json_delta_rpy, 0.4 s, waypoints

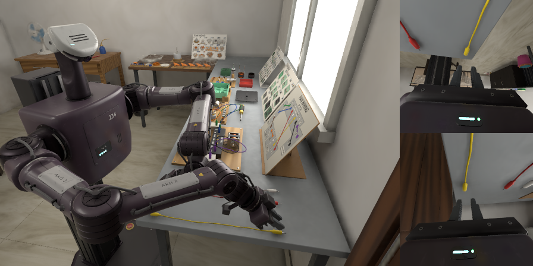R 720 33 55, 65 27 -71, -35 94 4, 21. L 327 -50 64, -65 -27 -71, 35 -94 3, 21. Base. Camera 689 -500 657, -34 79 -50, 92 39 -1

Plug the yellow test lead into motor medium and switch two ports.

{"right": {"position": {"x": -0.9, "y": 0.7, "z": -39.8}, "rotation": {"roll": -2.0, "pitch": -0.9, "yaw": 1.3}}, "left": {"position": {"x": -0.7, "y": 0.2, "z": -50.0}, "rotation": {"roll": 1.6, "pitch": 1.1, "yaw": 0.8}}, "base": {"forward": -0.1, "left": 0.2, "turn_left": 0.0}}
